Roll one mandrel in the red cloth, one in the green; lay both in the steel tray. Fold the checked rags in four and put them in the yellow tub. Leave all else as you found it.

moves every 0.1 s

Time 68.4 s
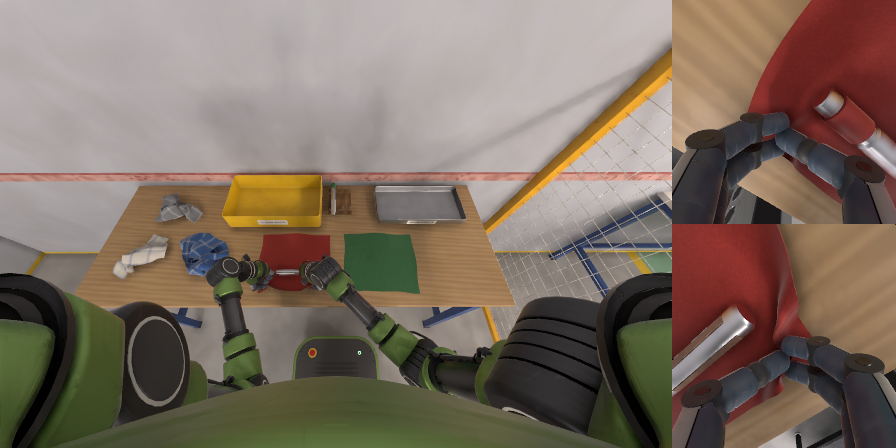C558 R481715318502600499583498445000t500496640i512507644m488507643e556655248 L433715318499600499582502557000t500502639i512495643m488495643e455653230 E500558

R499500500t500501501i500497500m500497500 Lt500503503i500500501m500500501
R500500500t500498502i500499500m500500501 L501500500t500504503i500498501m500498501
Rt500496503i500500501m500501501 Lt500504503i500498502m500498502
Ri500501501 Lt500505503i500497502m500497502
Rt500496502m500502501 Lt500504502
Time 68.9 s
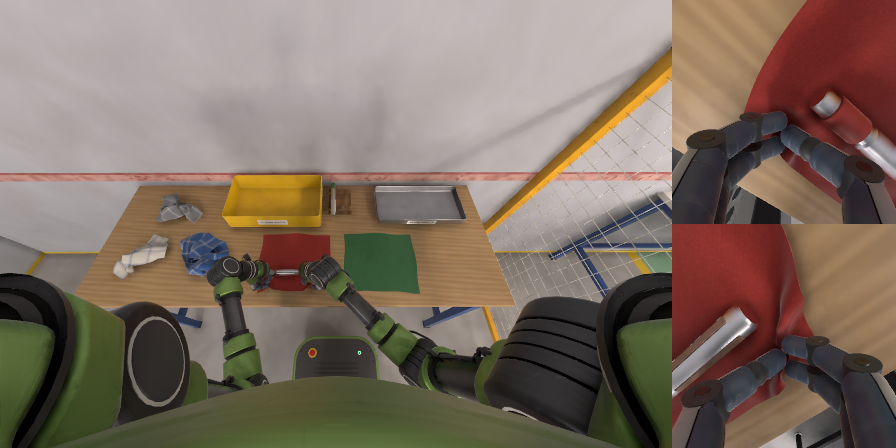C558 R481715318502600499583498445000t500493643i512507645m488507644e556655248 L433715318499600499582502557000t500507643i512494645m488494644e454653230 E500558

Ri500502501
Rm500503501 Li500498501
Rt500502500i500498500m500499500 Lt500498500i500501500m500501500
Rt500512494i500491496m500491496 Lt500489494i500509496m500509496
R501502499t500521488i500483492m500483492 L500502499t500479488i500517492m500517492
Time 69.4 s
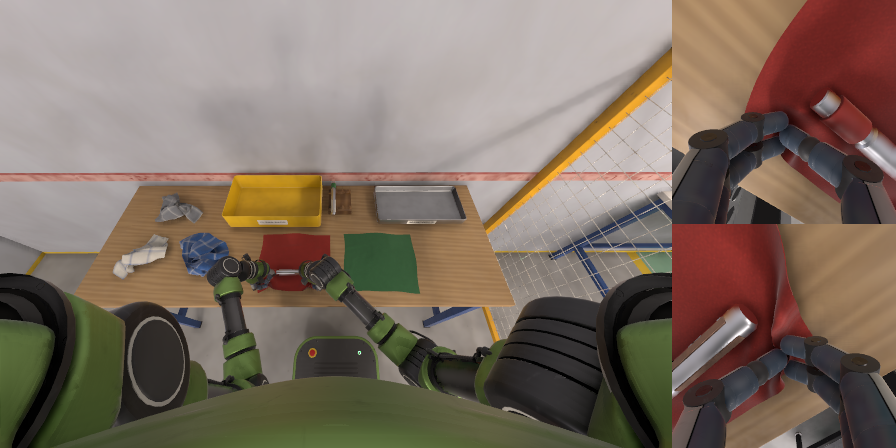C558 R481715318502600499583498445000t500494643i512506645m488507644e556655248 L433715318499600499582502557000t500505642i512495644m488495644e454653230 E500558

R500501499t500522486i500481490m500481491 Lt500478486i500518490m500518490
Rm500482491
Lt500482489i500516492m500516492
Lt500484490i500515492
Lt500507506i500498504m500497504
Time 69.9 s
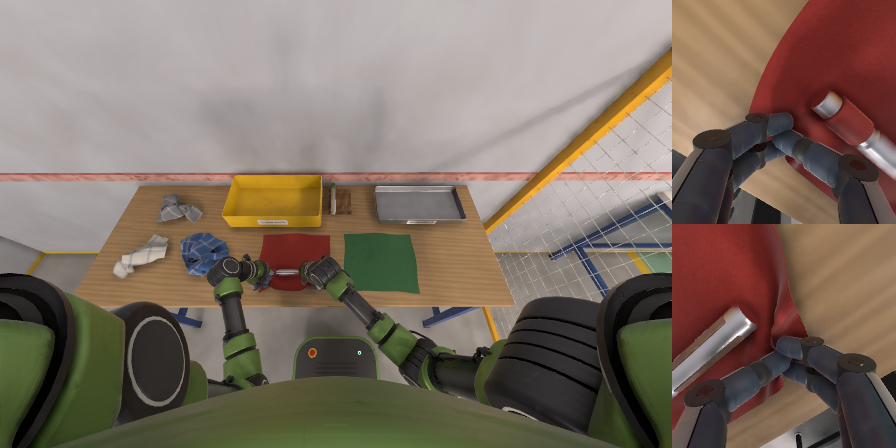C558 R481715318502600499583498445000t500496641i512503644m488505644e556655248 L433716318499600499582502557000t500499640i512499643m488499643e454653230 E500558

Lm500498504
Lt500504505i500499503m500499503
Lt500500502i500502501m500502501
Lt500498501i500502501m500502501
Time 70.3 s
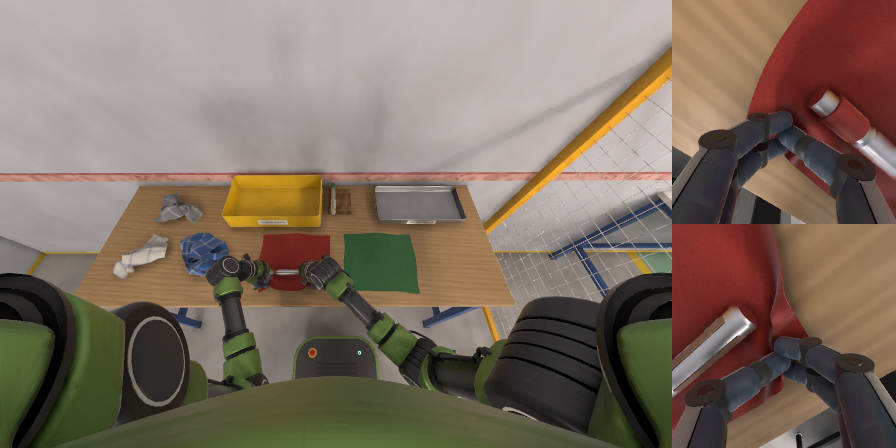C558 R481715318502600499583498445000t500497641i512501643m488505644e556655248 L433715319499600499582502557000t500503645i512498647m488498646e454653230 E500558

Rm500482491 Lt500496498i500504498m500503498
R500499500 L500502499t500485491i500513493m500513493
R500498500 L500501499t500475483i500521487m500521488
R500496501 L501498500t500474482i500523486m500523487
R500493501 L501495501i500522487
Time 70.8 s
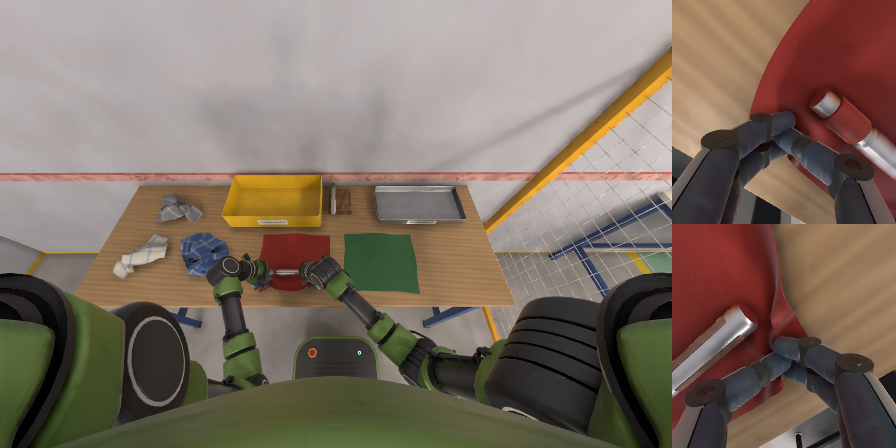C558 R481715318502600499583498445000t500497641i512501643m488505644e556655248 L433715318499600499582502558000t500500642i512500645m488501645e454653230 E500558

R501491502 L501492501
R501491502 L500491501t500478485m500518489
R501491501 L500491501
R500493501 L500492501
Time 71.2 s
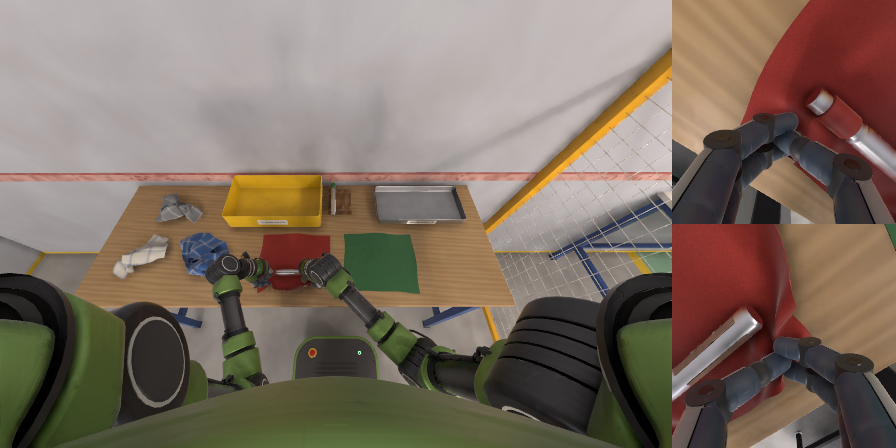C558 R481712319502600499583498445000t500497641i512501643m488505644e556655248 L433712319499600499582502557000t500498642i512503644m488502644e454653231 E500558

R500495500
hold
L501499499
Lt500505503i500495502m500495502
Lt500506503i500494502m500494502
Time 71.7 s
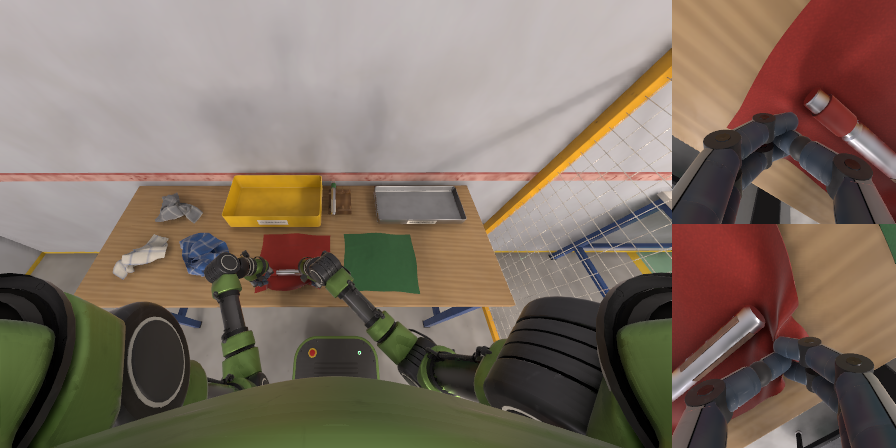C558 R481711319502600499583498445000t500497641i512501643m488505644e556655248 L433711319499600499582502557000t500499642i512502645m488502645e454653231 E500558

Lt500507503i500493502m500493502
Lt500505502i500497501m500497501
Lt500505502i500497501
Lt500506501i500497501m500497501
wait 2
Lt500504501i500497501m500497501
Lt500504501
Lt500505501i500496501m500496501
L500499498500501500500
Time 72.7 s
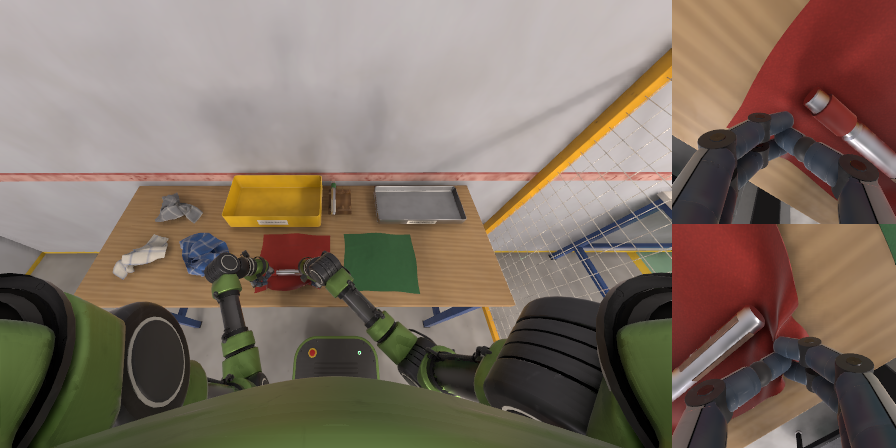C558 R481711319502600499583498445000t500497641i512501643m488505644e556655248 L433711319499600499582502557000t500501641i512499645m488499645e454653231 E500558

L500500498500502500500t500507502i500493502m500493502
L501500497500503500500t500511503i500490503m500490503
L501500497500504500500t500518503i500483503m500483503
L501499496500504500500t500514503i500487502m500487502
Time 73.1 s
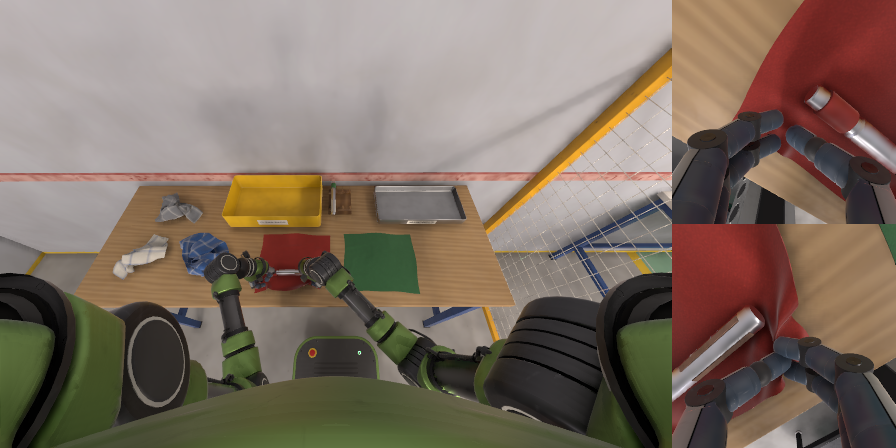C558 R481711319502600499583498445000t500497641i512501643m488505644e556655248 L433711319499600499584502554009t500514644i512488647m488488647e454653231 E500558

L501499496500504500500t500512501i500488500m500488500
L501499496500504500500t500506501i500493500m500493500
L501500496500504500500t500506501i500494500m500494500
L501500496500504500500t500505501i500495500m500495500
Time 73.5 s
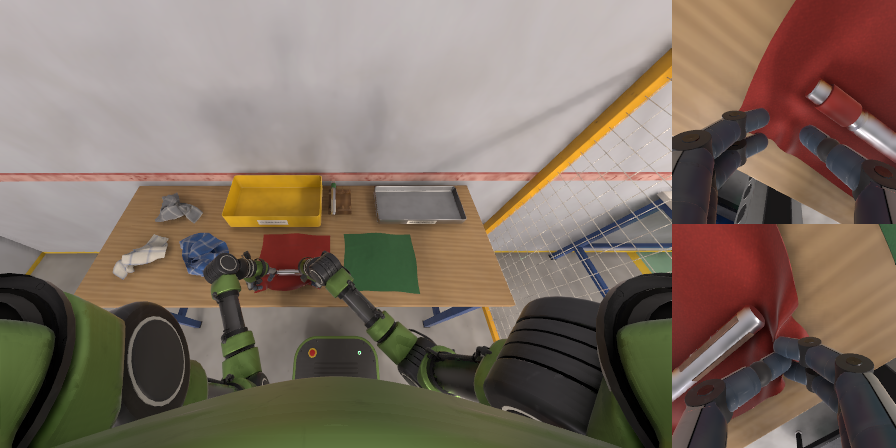C558 R481711319502600499583498445000t500497641i512501643m488505644e556655248 L433711318499600499586502550026t500522645i512479647m488479648e454653231 E500558

L502500496500504500500
L502500496500505500500t500504500i500496499m500496499
L501499496500505500500t500503500i500496499m500496499
L501499496500504500500t500503500
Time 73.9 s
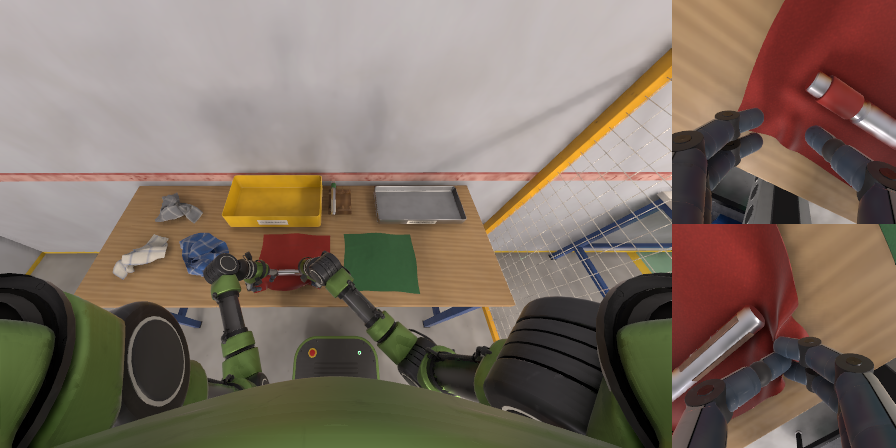C558 R481711319502600499583498445000t500497641i512501643m488505644e556655248 L433711317499600499589502545035t500527645i512475647m488475647e454653231 E500558

L501499497501504500500t500503500i500496500m500496500
L501500496500503500500t500503500i500496500m500496500
L501500497500503500500i500498500m500498500
hold
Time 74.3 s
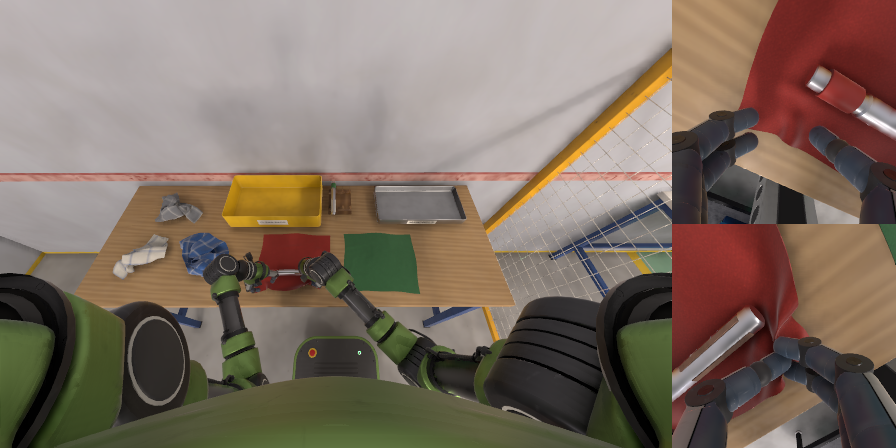C558 R481711319502600499583498445000t500497641i512501643m488505644e556655248 L434711316499600499591502542042t500530645i512471647m488471647e454653230 E500558

hold
L501499498500501500500
L501500498
L501502499
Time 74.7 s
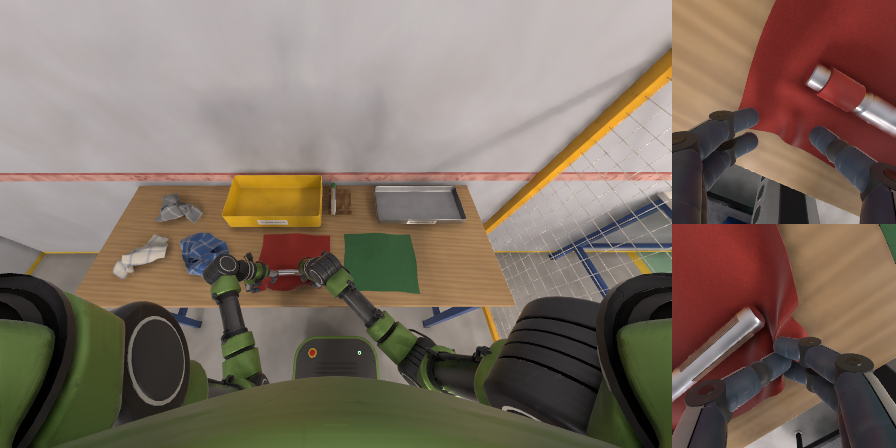C558 R481711319502600499583498445000t500497641i512501643m488505644e556655248 L434712316499600499591502541042t500530645i512471647m488471647e454653230 E500558

L500504499
L500506499
L500506499
L500507499
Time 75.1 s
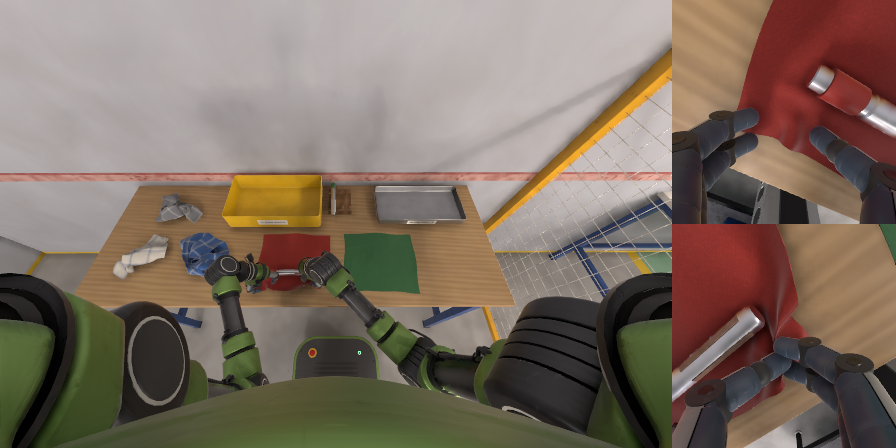C558 R481711319502600499583498445000t500497641i512501643m488505644e556655248 L434714316499600499591501541042t500530645i512471647m488471647e454653231 E500558

L500506499
L501505499
hold
hold
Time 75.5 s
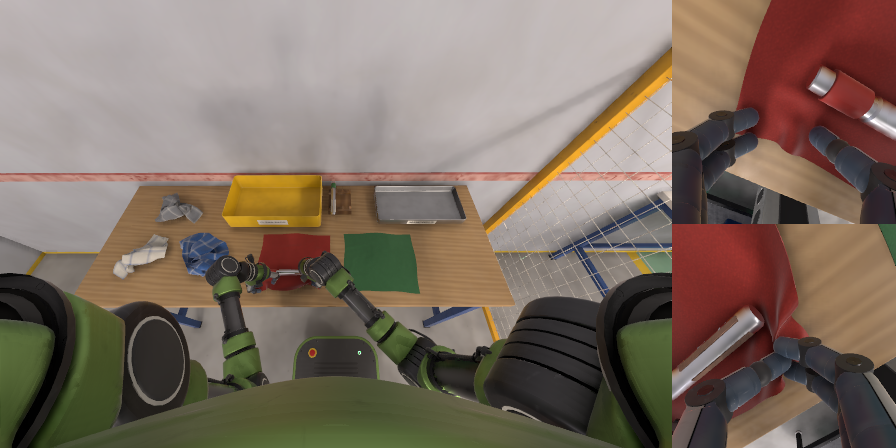C558 R481711319502600499583498445000t500497641i512501643m488505644e555655249 L434715316499600499591501541042t500530645i512471646m488471646e454653231 E500558

hold
Lt500498500i500502500m500502500
L502502499t500490498i500508498m500508498
L502502500t500479494i500517496m500517496
L503502500t500470487i500524492m500524492
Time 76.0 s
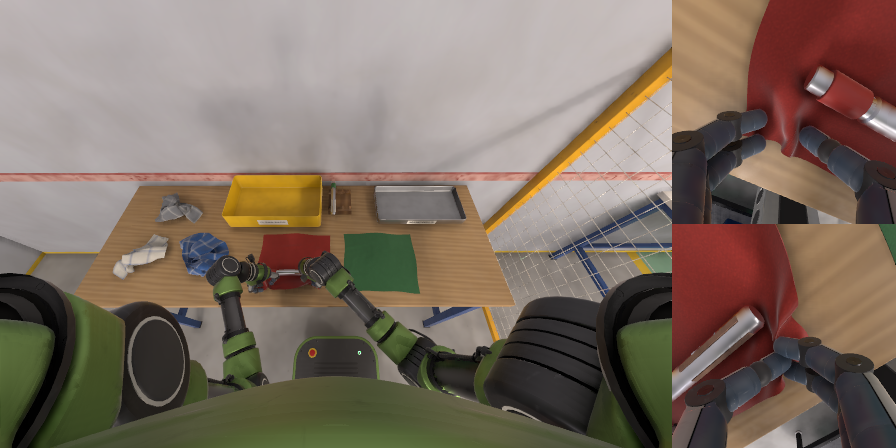C558 R481711319502600499583498445000t500497641i512501643m488505644e555655248 L434715316499600499591501541018t500516642i512482644m488482644e454653231 E500558

Lt500476489i500520493m500520493
L503500500t500489496i500512497m500511497
Lt500502504i500502502m500502502
L503499500t500505505i500498503m500500502
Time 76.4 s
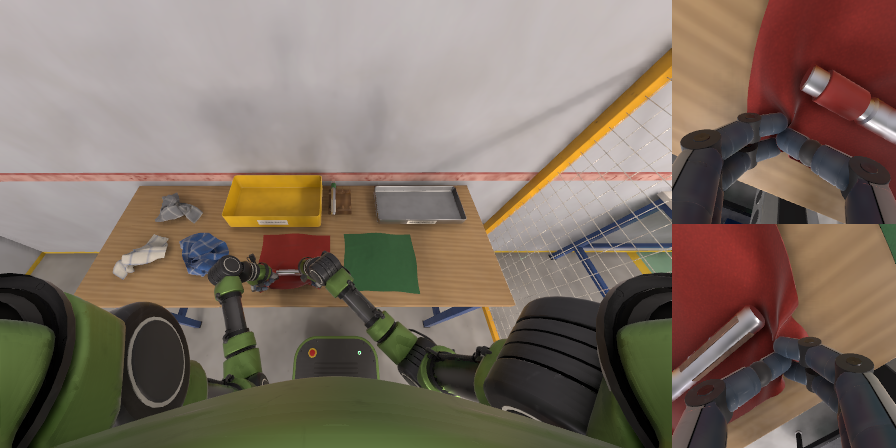C558 R481711319502600499583498445000t500497641i512501643m488505644e556655248 L435716316499600499591502541000t500503637i512494641m488492642e454653231 E500558

L503499500t500507505i500495503m500498502
Lt500510506i500492504m500494503
L502500500t500512506i500491504m500491504
L503500500t500508504i500494503m500494503
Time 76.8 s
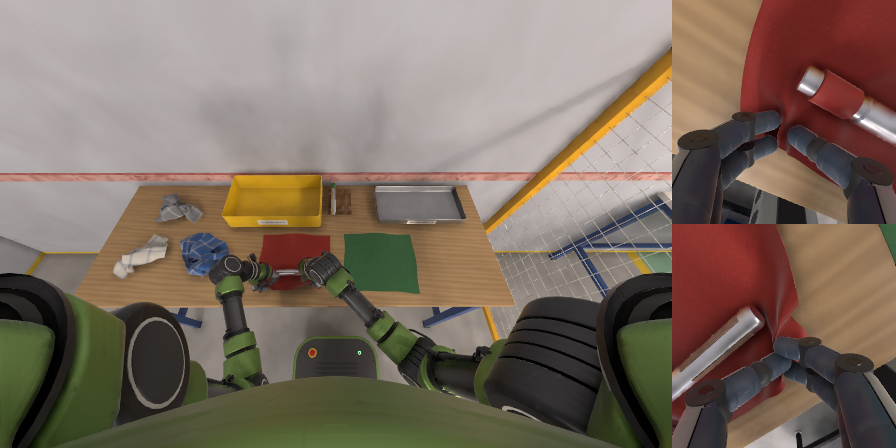C558 R481711319502600499583498445000t500497641i512501643m488505644e555655249 L436715317499600499591502541009t500513644i512487645m488487645e454653231 E500558

Lt500506503i500495502m500495502
L503502500
Lt500497499i500503499m500503499
L503503500t500490496i500509497m500509497
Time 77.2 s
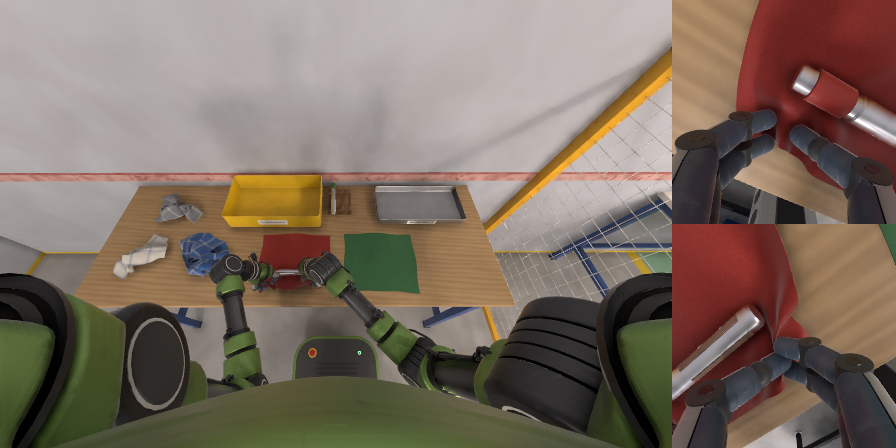C558 R481711319502600499583498445000t500497641i512501643m488505644e556655249 L436715317499600499591501541010t500513644i512486646m488486646e454653231 E500558

Lt500481491i500517494m500516494
L503502500t500477487i500520491m500519491
L503500500t500482489i500516492m500516492
L503500500i500514493
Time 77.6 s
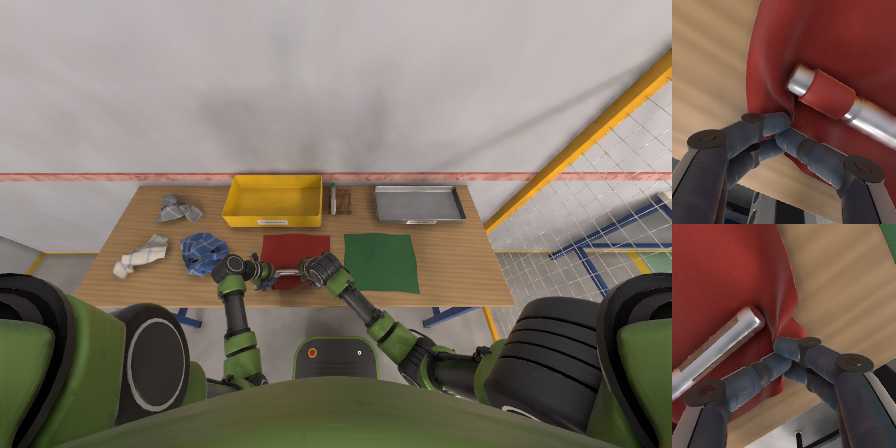C558 R481711319502600499583498445000t500497641i512501643m488505644e556655248 L437716317499600499591502541000t500502639i512496643m488494643e453653231 E500558

L503500500t500484491m500516493
hold
L502500499i500514493
Lt500484490m500517492
Lt500483490i500515493
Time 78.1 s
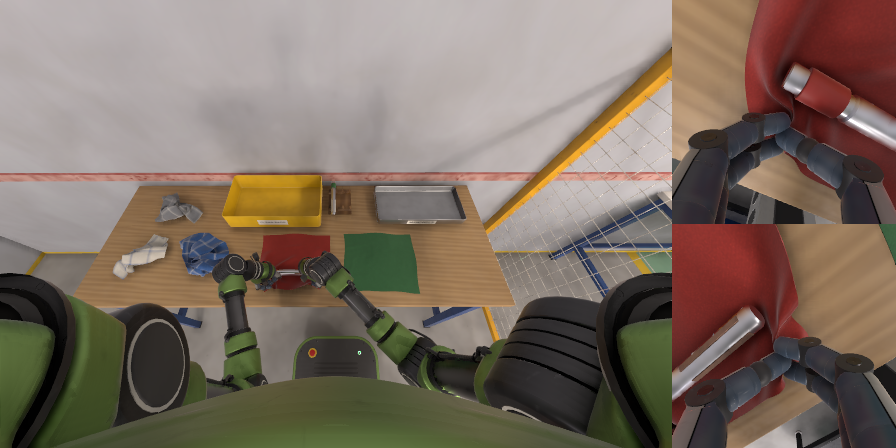C558 R481711319502600499583498445000t500497641i512501643m488505644e556655248 L438715318499600499591502541000t500502640i512497643m488494644e453653230 E500558

hold
Li500515492
Lm500518492
Li500515492
hold
Lt500482489i500515492
R500499500 L501500499m500518491
R500498500 L501499499
R500497501 L501496500
R501496502 L500494500
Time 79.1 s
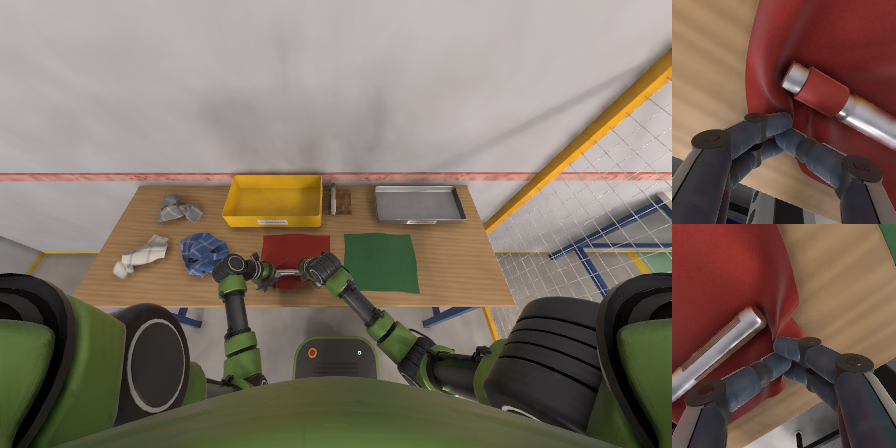C558 R481710320502600499583498445000t500497641i512501643m488505644e555655249 L438715318499600499591502541000t500502640i512498643m488494644e453653230 E500558

R501496503 L500492501
R501496504 L500491501
R501495505 L501490502
R500495505 L501490503
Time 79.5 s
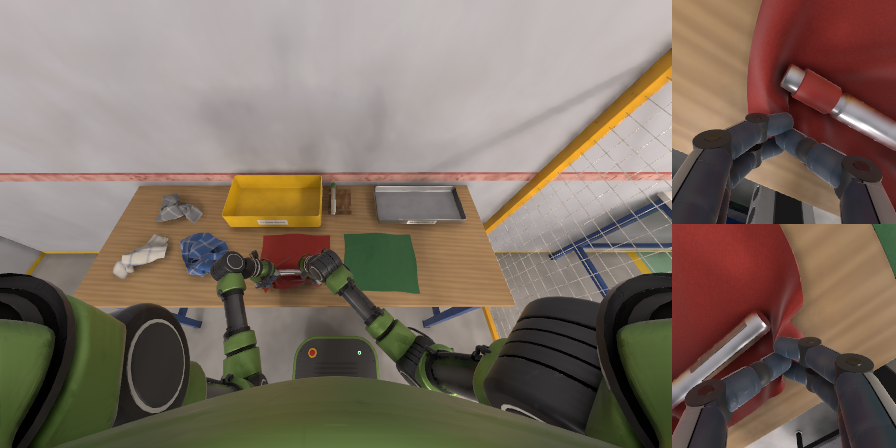C558 R481709321502600499583498445000t500497641i512501643m488505644e555655249 L438712318499600499591502541000t500502640i512499643m488494644e453654231 E500558

R500495506 L500491504
R500496506 L500492505
R500497506 L500493506
R501497505 L501493507
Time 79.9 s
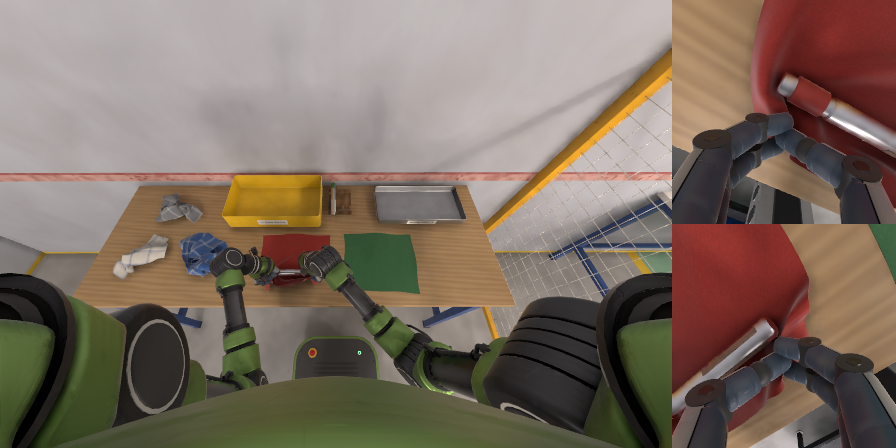C558 R481708324502600499583498445000t500497641i512501643m488505644e554655251 L438709321499600499591502541000t500502640i512499643m488494644e452654232 E500558

R501498505 L501494508
R501498505 L501495508
R501499506 L500496509
R500499507 L500497509
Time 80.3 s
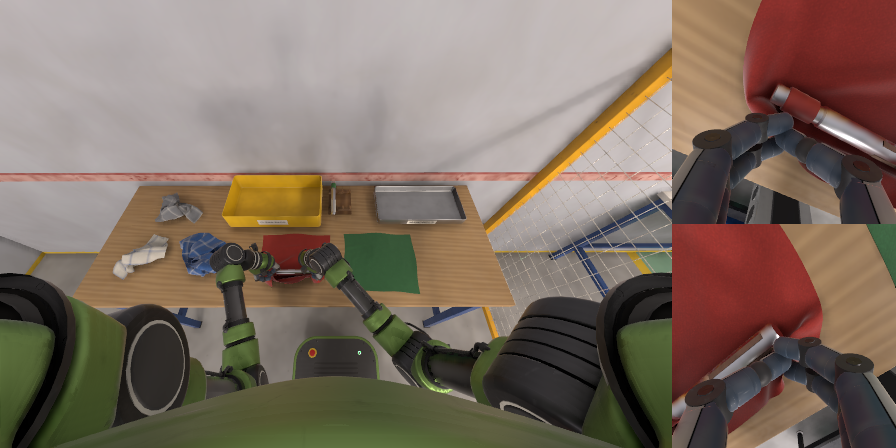C558 R481708326502600499583498445000t500497641i512501643m488505644e553655252 L438708324499600499591502541000t500502640i512499643m488494644e451654235 E500558

R500499507 L500498509
R500498506 L501498509
R501499506 L501498509
R501499506 L501499509
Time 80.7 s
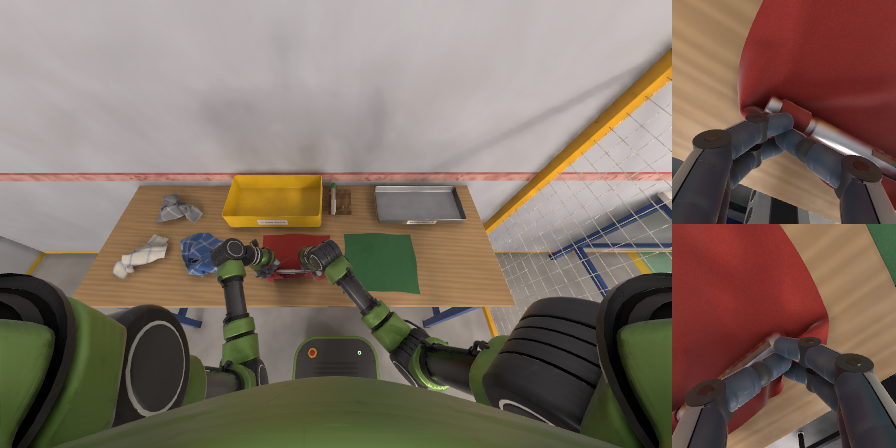C558 R481707328502600499583498445000t500497641i512501643m488505644e551654253 L438707327499600499591502541000t500502640i512499643m488494644e450655238 E500558

R501500506 L500499508
R500499506 L500499508
R500499505 L500499507
R500499504 L501499505
